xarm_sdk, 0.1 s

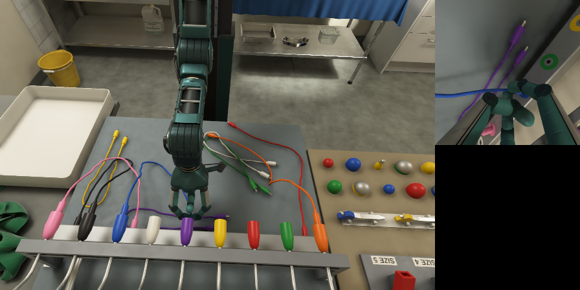R 574 7 904, 54 2 -84, 84 3 54, 16, tips 0 30 106, 8 5 148, -8 5 148. Base. Camera 820 67 1526, -61 0 -79, -3 100 3
arm.set_servo_cartesian([574.4, 6.9, 903.6, 147.5, -0.1, 92.2])
arm.set_gripper_position(92)
arm.move_thumb(0.0, 29.8, 105.8)
arm.move_index(8.1, 4.7, 147.6)
arm.move_middle(-8.3, 4.8, 147.7)
base.move(0.0, 0.0, 0.0)

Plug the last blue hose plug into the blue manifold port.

arm.set_servo_cartesian([584.8, 8.2, 906.6, 147.0, 0.0, 91.2])
arm.set_gripper_position(117)
arm.move_thumb(0.0, 29.7, 105.9)
arm.move_index(-11.2, -6.9, 132.2)
arm.move_middle(11.0, -6.8, 132.5)
base.move(0.1, 0.0, 0.0)
